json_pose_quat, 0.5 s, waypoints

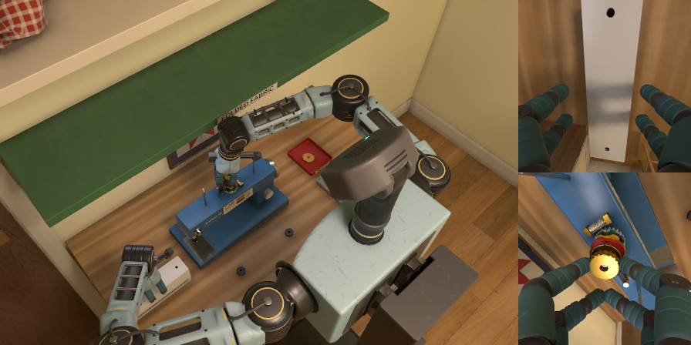R 513 17 248, 20 7 -98, -83 55 -13, 24, tips 18 -20 131, 19 20 131, -19 6 126, -19 -6 126. L 447 349 104, 16 0 -99, -99 0 -16, 72, tips 19 44 131, 19 -44 131, -19 -44 131, -19 44 131. Base. Camera -141 444 1349, 44 -38 -81, -65 -76 0
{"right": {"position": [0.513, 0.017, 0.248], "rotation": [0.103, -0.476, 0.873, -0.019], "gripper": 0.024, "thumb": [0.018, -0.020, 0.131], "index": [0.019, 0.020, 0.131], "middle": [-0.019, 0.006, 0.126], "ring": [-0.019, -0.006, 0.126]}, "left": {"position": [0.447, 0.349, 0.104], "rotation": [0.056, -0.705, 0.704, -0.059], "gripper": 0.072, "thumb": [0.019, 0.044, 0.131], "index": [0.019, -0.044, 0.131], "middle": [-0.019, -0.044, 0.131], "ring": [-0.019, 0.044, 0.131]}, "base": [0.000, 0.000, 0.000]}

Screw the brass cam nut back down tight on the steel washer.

{"right": {"position": [0.520, -0.004, 0.250], "rotation": [0.120, 0.162, 0.979, 0.007], "gripper": 0.008, "thumb": [0.018, -0.007, 0.126], "index": [0.019, 0.001, 0.123], "middle": [-0.019, 0.001, 0.124], "ring": [-0.019, -0.001, 0.124]}, "left": {"position": [0.447, 0.348, 0.104], "thumb": [0.018, 0.044, 0.131], "index": [0.019, -0.045, 0.131]}}
